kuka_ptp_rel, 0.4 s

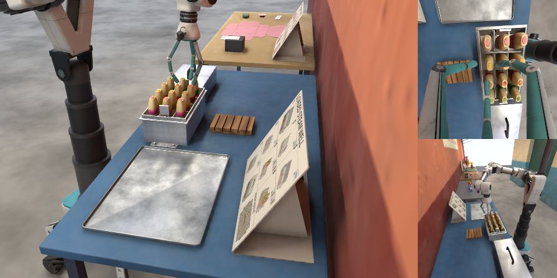R joints 103 6 -110 87 -76 78 96, 438 105 210, -2 -9 -100, -95 32 -1, 57, tips 0 -35 200, 30 18 200, -31 17 199. Torso joints 435. Base. Camera 1107 -1009 689, -41 77 -49, 89 46 -1

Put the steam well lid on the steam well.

PTP_REL {A1 -0.02, A2 -0.28, A3 -0.09, A4 -0.62, A5 0.53, A6 0.40, A7 0.46}
GRIP(56.6)
